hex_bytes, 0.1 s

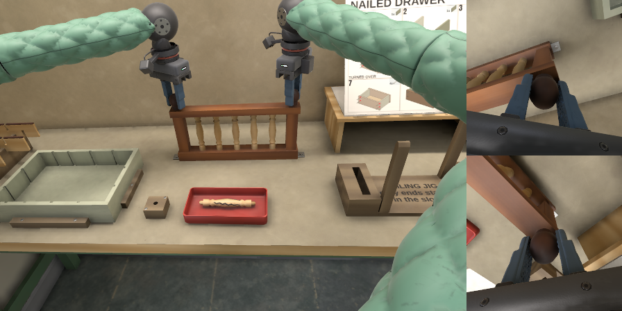R 132 369 750, 0 100 0, 56 0 83, 31. L -187 370 772, 0 100 0, -81 0 59, 31. Camera 1360, -4 59 81, 100 7 0

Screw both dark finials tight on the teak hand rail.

8017FF8007F38027BF9B88008008007F28037BC9B8
